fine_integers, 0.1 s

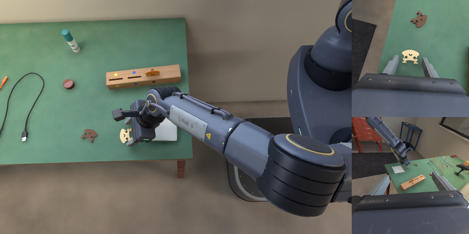R 435 -283 306, 59 73 -34, 80 -48 37, 110. L 693 33 24, 54 7 -84, 13 -99 0, 60. Camera 546 247 694, 0 -36 -93, -100 3 -1
43474,-28341,30644,-18968,-14273,-16103,11000,69258,3313,2367,-29738,-1932,-8767,5992

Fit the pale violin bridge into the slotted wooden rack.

43480,-28327,30648,-18966,-14288,-16112,11000,69246,3334,1776,-29736,-1953,-8771,5992
